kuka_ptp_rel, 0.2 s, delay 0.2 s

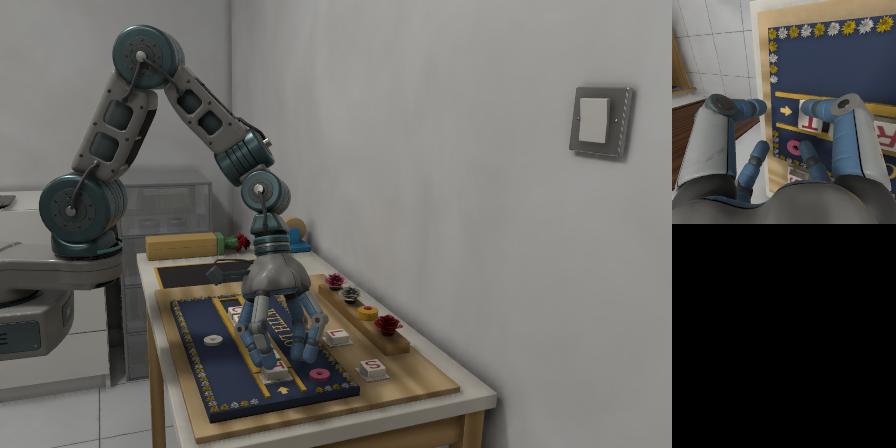R joints 19 -2 18 128 24 24 -76, 501 -274 80, 1 -39 -92, 68 68 -28, 69, tips 0 -44 158, 44 0 157, 0 44 158, -44 0 158. Torso joints 562. Camera 271 -1071 484, 35 91 -22, 93 -36 3

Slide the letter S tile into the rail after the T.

PTP_REL {A1 -2.96, A2 -1.62, A3 8.91, A4 -11.71, A5 7.66, A6 1.43, A7 -0.78}
GRIP(69.2)
